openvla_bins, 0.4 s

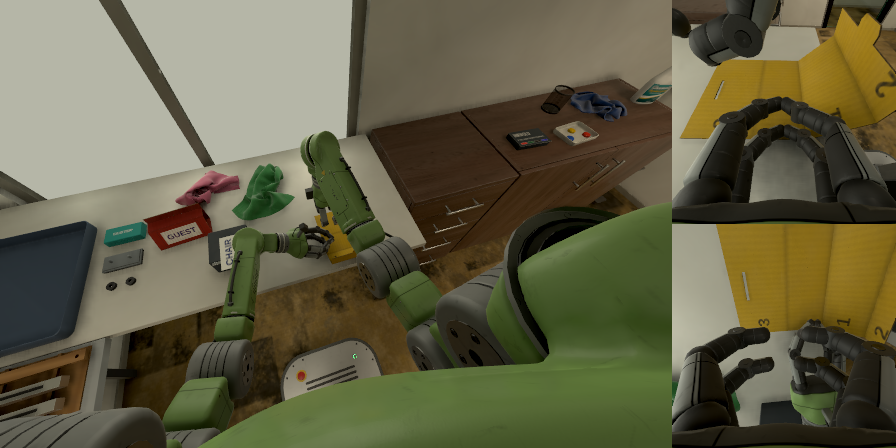R -29 -25 785, 3 59 81, 30 76 -57, 30, tips 18 -21 129, 18 25 129, -18 18 129, -18 -19 129. L -27 61 814, 83 4 56, 30 81 -50, 0, tips 18 2 145, 18 -7 146, -18 -4 145, -18 5 146. Base. Head -18 58. Camera 754, 0 -53 -85

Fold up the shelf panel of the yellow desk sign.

118 117 168 119 131 126 46 128 131 128 128 122 127 128 126 127 128 131 128 128 128 128 128 128 128 0 128 146 139 128 104 148 128 104 147 128 152 147 128 128 128 128 128
